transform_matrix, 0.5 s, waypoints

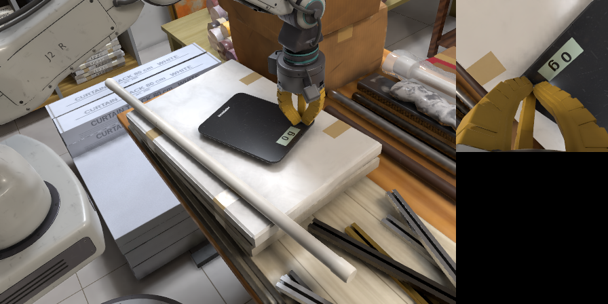R 597 -99 120, 0 0 -100, -93 36 0, 1. Camera 104 -540 664, 41 61 -68, 75 -65 -13
matrix: -0.361 -0.933 0.003 0.597 -0.933 0.361 -0.001 -0.099 0.000 -0.003 -1.000 0.120; gripper: 0.001

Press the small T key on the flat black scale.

matrix: -0.361 -0.933 -0.003 0.598 -0.933 0.361 0.000 -0.099 0.002 0.003 -1.000 0.119; gripper: 0.000
